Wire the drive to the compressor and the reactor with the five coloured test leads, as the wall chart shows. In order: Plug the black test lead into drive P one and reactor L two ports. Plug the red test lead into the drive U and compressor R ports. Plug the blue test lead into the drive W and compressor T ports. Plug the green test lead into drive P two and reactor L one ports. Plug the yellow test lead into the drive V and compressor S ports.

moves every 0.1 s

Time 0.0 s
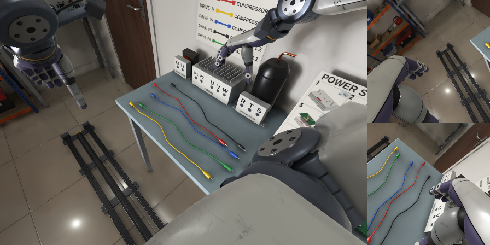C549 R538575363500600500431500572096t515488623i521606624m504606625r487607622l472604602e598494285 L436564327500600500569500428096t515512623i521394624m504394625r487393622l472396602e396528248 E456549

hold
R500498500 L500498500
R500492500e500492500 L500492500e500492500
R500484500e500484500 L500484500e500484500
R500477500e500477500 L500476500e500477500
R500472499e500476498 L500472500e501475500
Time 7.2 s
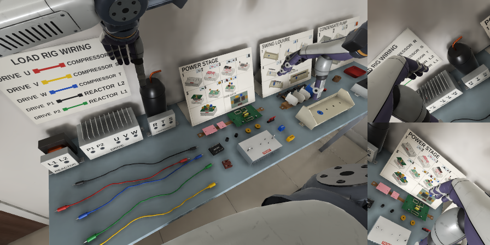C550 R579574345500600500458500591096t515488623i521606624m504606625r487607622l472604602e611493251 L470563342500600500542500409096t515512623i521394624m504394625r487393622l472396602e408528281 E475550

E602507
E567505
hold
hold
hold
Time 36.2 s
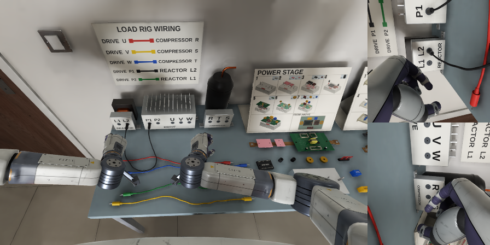C552 R527654337568566533463492593012t515528624i516566625m506543574r490540566l479539560e585618279 L426656336431565533463508407012t516473625i515434625m506457574r490460566l478461559e382581284 E500552

R547520483500529498500e501510483 L498521489501474501500
R530520489500522499500e497508488 L499517495501480500500
R517519494500515499500 L500513499500486500500
R506512498500508499500
hold
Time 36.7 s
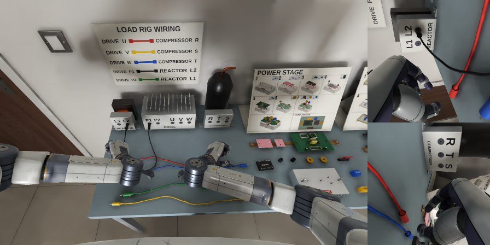C552 R545664329577564504502492600012t515528624i516566625m506543574r490540566l479539560e584622273 L424664331423564507497508400012t516473625i515434625m506457574r490460566l478461559e391591287 E500552

L500500500
hold
hold
R501507500t501503499i500497499 L500508500
R501515500t501507498i501493498m500500498r500501498l500501498 L500516500501499500500
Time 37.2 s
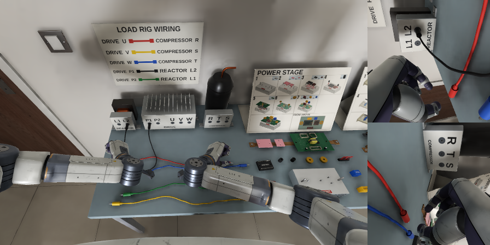C552 R545664329577564504502492600012t515528624i516566625m506543574r490540566l479539560e583622273 L424664331423564507497508400012t516473625i515434625m506457574r490460566l478461559e391592287 E500552

R501522500t501502500i500498500m500501500r500500499l500501500 L500522500
R501522500501499501500t500504499i500496499m500500498r500500498l500500499 L500522500t499494500i500504500
R501519500t499500501i499500501m500500501r500500501l500500501 L500519500
R501512500t500502501i500498501 L500513500i500504500e505504502
R500506500500500500500t500501501i500499501 L500506500t500495500i500504500
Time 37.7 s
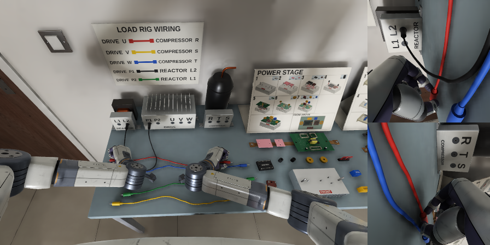C552 R545673329576564505501491600005t515533623i516561625m506543573r490540565l478539559e582624271 L424673331423564507498509400006t514468625i515437625m506457574r490460566l478461559e395597286 E500552

Rt501503500i500496500 Lt502495500i500504500
Rt502504500i500495500 Lt503495500i500505500
Ri500499500 Lt503494500i500501500
Ri501496499 Lt504495499i501504499
Rt503509498i501490497m500500498r500500498l501500498 Lt504491497i501508497m500500498r500500498l501500498
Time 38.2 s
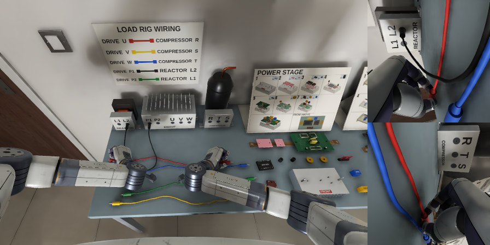C552 R545674329576564505501491600002t512535624i516560626m506543574r490540566l478539560e582624271 L425674332423564507498509400001t512464625i515440626m506457574r490460566l478461559e395596287 E500552

Rt504513496i502486495m500500497r500500497 Lt504488496i502512496m501500497r500500497
Rm500500497l501500497 Ll501499497
Rm500500497r500500497 Lt504488496i502512496m500500497r500500497l501500497
R501498500m500500497r500500497l501500498 L500499497m500500497r500500497
R501490501m500500497l500500498 L501493492m500500497l500500498
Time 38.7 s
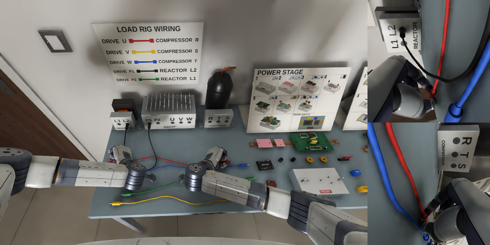C552 R545674329576564505501491600000t513536624i516558625m506544570r490540562l479539556e582624271 L424674331423564507498509400000t513463624i516441625m506456570r491460561l479461556e395596287 E500552

R499481503500494500500m500500497r500500497l500500498 L508483481500505500500t503490497i501510497m500500497r500500497l500500498
R497474505500481500500t502508497i501491497m500500497l500500498e527485506 L519471465500514500500t502494498i501507498m500500497l500500498
R495473508500470500500t502506499i501494499m500500497r500501497l500501498e539477507 L534465457500524500500i501506498m500500497r499499498l500499498
R494475511500465500500t502506498i501493498r500501499e543473507 L549467462500531500500t502493498i501508498
R492479516500464500500t502508498i501492498e542471506 L561474479500535500500t502491498m500499498e505500506
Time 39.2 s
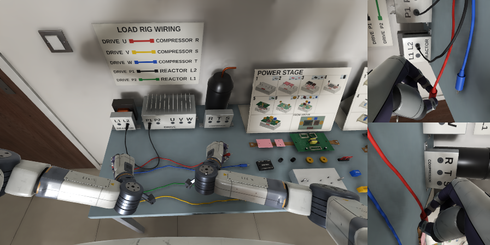C552 R543663334571564530468491594002t514535625i516558626m506544566r490541558l479540553e595616274 L437661317429564528471510405001t513464624i516441625m507456566r490459558l479460553e391593286 E500552

R491483521500464500500t502509497i502491497r499501499l500501499e539469506 L565483499500536501500t502490497i502509497m500499498r500499499l500499499
R491487524500464500500t502511497i502490497m500501498e537466506 L564489517500536501500t502488496i502511496m500499498
R490491526500464500500t502512496i502489496r500501498l500501498e534465506 L560493532500537500500t502488496i502512496r500499498l500499499
R491495526500464501500t502513496i502488495m500501498e529465506 L554496543500537500500m500500499l500499499
R492498528500464501500r500501499 L548499551500537500500m500500499r500499499
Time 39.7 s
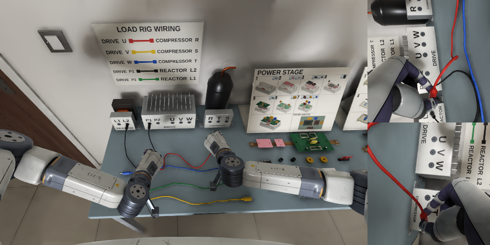C552 R538657344546564562424492564001t514535624i516558626m506545564r490542557l478542552e612600276 L465656324453563561426509434000t513464624i516441625m507455564r490458557l478459552e397587295 E500552

R493502529500464501500 L541502557500537500500r500499499
R494506530500464501500i501488496 L536506562499537499500
R496508530500466501500 L528509562499534499500e508479514
R498509527500469500500 L521512559499526500500e512492511
R500510523499477500500 L513513548500517500500e514505507
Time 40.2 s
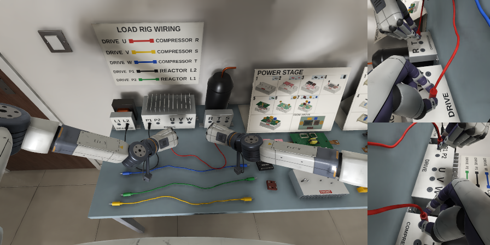C552 R533659360500563577401491507001t513535624i516558626m506545563r490542556l478542551e616590280 L485659355497563577401508489000t513464624i516441626m507455563r490457556l478458551e401576302 E500552

R500511519499487500500 L507512534500508500500
R499509513t503511497i502490497r500501499 L502509518
R498505506t503507498i501493498 L500504508t502490497i502510497
Rt502506498i500494498m500499501r500500501l501500501 Lt502493498i501506498
Ri500494498m500499502r500499502l501499502 Lt501495499i500505498m500500501r500500501l501501501
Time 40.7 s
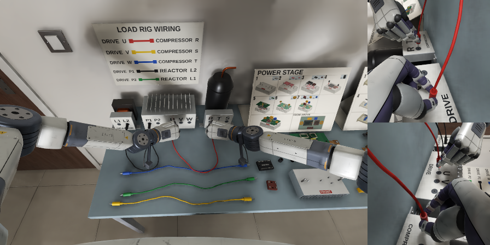C552 R532663365491564576400491496002t514535624i516558626m506545563r490543556l478542551e613592283 L487663364502563577400508496001t513464624i517441626m507455563r490457556l478458551e404579303 E500552

Rm500499503r500499503 Lm500501502r500500502l501501502
Rl500499502 Lm500501503r500501503
R500500502500499500500 L500500502499500500500t501494498
R501500503499498500500 L500500504
R501500505 L500500506
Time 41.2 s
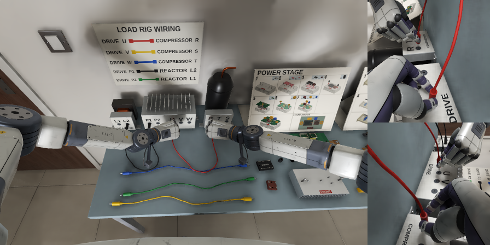C552 R532663366490564576401491495001t514535624i516558626m506544566r490542559l478540554e613592283 L487663365502564577400508496001t513464624i516441625m507456566r490458559l479459553e404579303 E500552

R500500506 L500500506
R499501506 L500500506
R500500506 L500500506
R500500504 L500500504
L500500502
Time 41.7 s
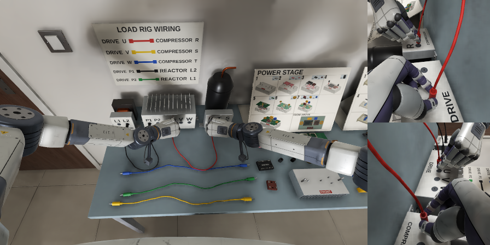C552 R532663368490565575401491494001t514535624i516558626m506544566r490542559l478540554e612591285 L487663368502564577400508496001t513464624i516441625m507456566r490459559l479459553e405580304 E500552

hold
hold
Rt500506499i501493498m500500501 L500501502
R500500502t501509498i502490497m500501500 Lt501490497i502510497
R501500504t501510497i502489496m500501498r500500498l500501499 L500501504t501486496i502513496m500499499r500499499l500500499
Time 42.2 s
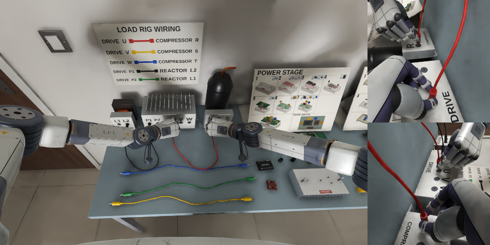C552 R532663369490565575401491494002t514535624i516558626m507544567r490542559l478540554e612591285 L487663368502564577400508496001t513464624i516441625m507456566r490459559l479459553e405580304 E500552

R501500506t501511497r500501498l500501498 L499500506t501484495i502515495m500499498r500499498
R500500507t501513496i502487496m500500498r500501498 L499500508t502482494i503517494l500499498
R500500507t501515495i502486495m500500498r500501498 L499500508t502480493i504519492m500500498r499499498
R500501506t501517494i502484494l500500499 L499501508t502479492i504521491
Rt502519493i503482492
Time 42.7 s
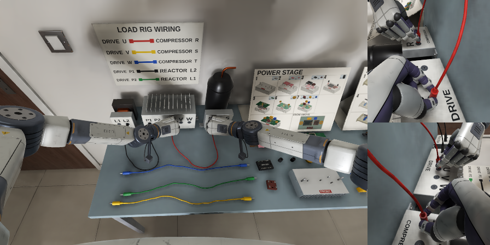C552 R532663370490565575401491494001t514535624i516557626m507545563r490543556l478541552e611591287 L487663370502564577400508496000t513463624i520442625m507455563r490457556l478458551e405580304 E500552

Rt502521492i504480491 Lt502479492
Rt502522492i504479491
hold
hold
R501501505 L501501504t504480492
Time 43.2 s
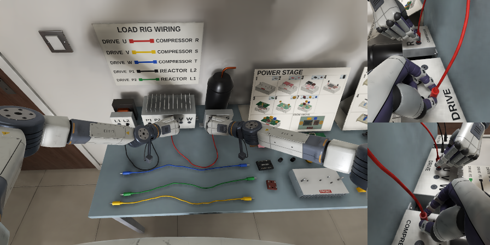C552 R532663371490565575401491494000t515536624i516557625m507545563r490543556l478541551e611591287 L487663370502564577400508496000t513462624i522443625m507455563r490457556l478458551e405580304 E500552

R501502506t502527489i505475488 L501501506t505475489i498525487
R501502509t502528488i505473487 L501501509t506474489i499526487
R502501511 L500501512
R503501513 L498501514t507473488
R503502514 L496501516
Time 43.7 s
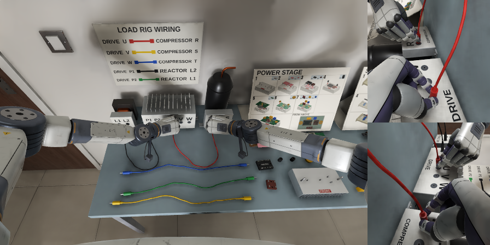C552 R532663373489565575401491494000t515536624i517557626m507545563r490543556l478541551e610592288 L487663372503565576400508497000t515463624i516443625m507455563r490457556l478458551e406581305 E500552

L496501516
hold
hold
hold
R501501505t501520492i503478490 L499502507t500479492i504520492
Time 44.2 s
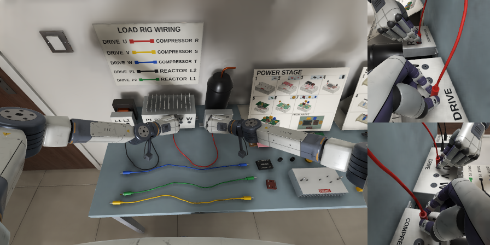C552 R533663373489565575401491493000t515537624i517557626m507545563r490543556l478541551e609592289 L487663373503565576400509497000t518463624i516443625m507455563r490457556l478458551e406581305 E500552

R500500500t500507498i500492498 L500501501t500493498i501507498
R500501500t500499500i500501500 L501501500t500501500i499499500
Rt500497500i500503500 Lt500503500i495498499
Rt500495500i500505500 Lt500505500i498496500
Rt500492500i499508499m500498503r500498503l501498502 Lt499506500i498494500m500499503r500502503l501502502
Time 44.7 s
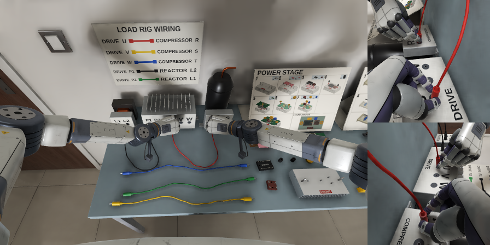C552 R533662372490565576401491494005t514533624i516561626m507545563r490543556l478541551e610591287 L487662371502564577400508496004t518466624i517440625m507455563r490457556l478458551e406580304 E500552

Rt501494500m500497505r500497504l501498506 Lt497506500i498496500m500501504r500501503l500501503
Ri499504500m500500506r500499505l500499504 Lt498503500m500501508r500502507l501502506
Ri499500500m500500506r500499503l500500503 Lt498500500m499500505l500501504
Rm500501505r500500502l500500502 L500500498m499500504r500500504
Rm500500505r500500502 L500501494m500500502r500500502l500500502e499497501
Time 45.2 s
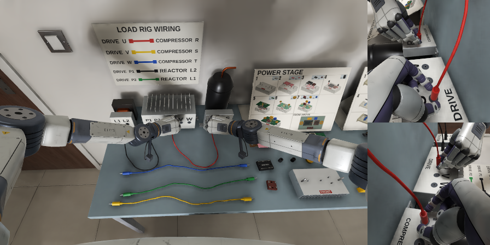C552 R533663371490565575401491494013t515527624i515566625m507543571r490541561l478540556e610591287 L487662371502564577400508496010t515471625i515435625m506456570r490459563l478461557e406580304 E500552

Rm500500502r500500502 L500501490m500500502r500500502e498497500
Rm499500502r500500502l501500502 L500501487m500500502e497498499
Rr500500502 L500501487500501499500m500500502l501500501e496499498
Rr500500502 L500502489m500500502r500500501e496500498
Rr500500502l500500501 L500501492m500500502l501500501e497500498
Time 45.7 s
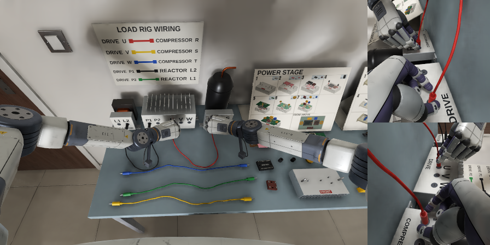C552 R532662371490565575401491494013t515527624i515566625m506543574r490541564l479539559e610591287 L487663365503564577400509497009t515471625i515435625m506457573r490459565l479461559e404579303 E500552

L501500496e499500499
hold
hold
L500500500
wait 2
L499500500500499501500
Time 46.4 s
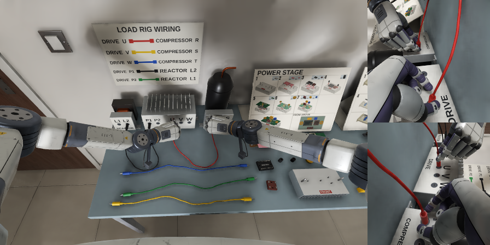C552 R533663371490565575401491494013t515527624i515566625m506543574r490541566l479539559e610591286 L487663364504564577400509497009t515471625i515435625m506457574r490459566l479461559e404580303 E500552

Lt500494500i501504500
hold
Li500504500
Lt500495500i500504500
Lt500495500i500504500
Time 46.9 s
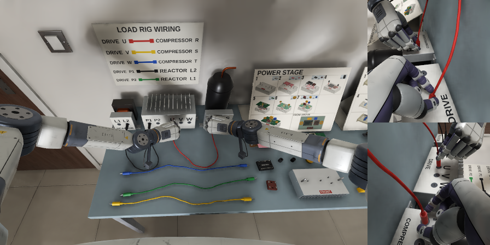C552 R533663371490565575401491494013t515527624i515566625m506543574r490541566l479539559e610591286 L487663364502564577400508496000t515464625i516441625m506457574r490459566l479461559e404579303 E500552

Lt500495500i501505500
Lt500495500i501505500
Lt500498499i500501499
Lt500494498i500505498m500500499r500500499
Lt501487496i502511496m500500497r500500497l500500497
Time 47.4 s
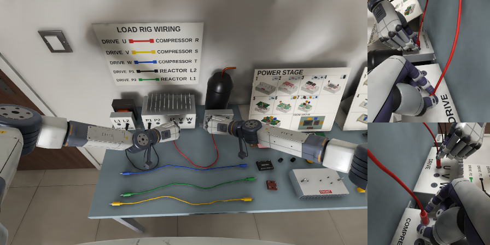C552 R533663371490565575401491494013t515527624i515566625m506543574r490541566l479539559e610591286 L487663364502564577400508496000t515461625i516443625m506456574r490459566l479461559e404579304 E500552

Lt501485495i502514496
Li502513496m500500497r500500497
L500500501m500500497r500500497l501499498
L500500503m500500497l501499498
R500500500 L500500505m500500497r500500497l501499498
L499499507m500500497l500500498
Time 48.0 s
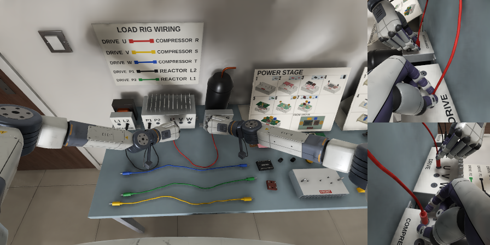C552 R533663371490565575401491494013t515527624i515566625m506543574r490541566l479539559e610591287 L487663364502564577400508496000t515460625i516444626m506456569r490459561l479460555e404579304 E500552

L498498510m500500497r500499497l500500498
L497498513
L496497516m500500497r500499497l500499498
L495497518
L495497518
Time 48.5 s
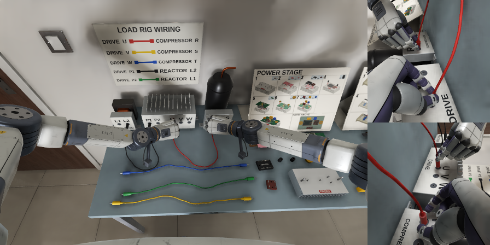C552 R532662372490565576401491494013t515527624i515566625m506543574r490541566l479539559e610592288 L487663366503565576400508497000t518460625i516444626m507456565r490458557l478459552e404579305 E500552

Lm500499498r500499499l500499499
L497499514
hold
hold
R500501501 L498500506t499489496i502510496m500500501l500501501
R500501500 L499500500t498498498i500502498m500500502r500502502l501502503
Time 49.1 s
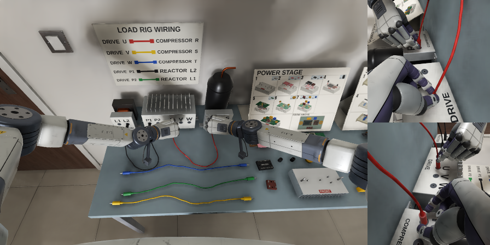C552 R532662372490565576401491494013t515527624i515566625m506543574r490541566l479539559e610591287 L487663367503565576400508497000t518460625i516444626m507455563r490458556l478458551e404579304 E500552

R500500500 L500501499t497508500i499493500m500500506r500502507l501502506
R500499499 L500499499t498512500i499491500m500501506r500502509l501502507
R501491495 L498491496t498513500i499490500
R504484490500502500500 L495483490500499500500t499507500i499494500m500500503r500499503l500501503
R508478482500511500500 L487477480500490500500r500500502
